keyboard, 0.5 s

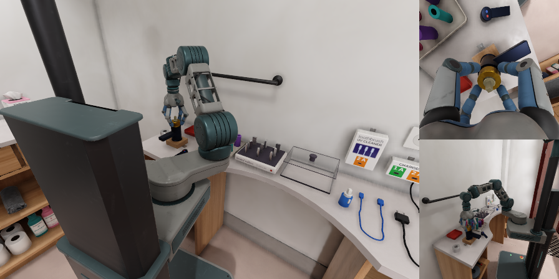R -181 410 979, 0 100 0, -92 0 38, 57, tips 0 -38 157, 38 0 157, 0 38 157, -38 0 158. Base. Camera 1351, 1 47 88, 100 -1 0

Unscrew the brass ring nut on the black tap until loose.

> e56 x1
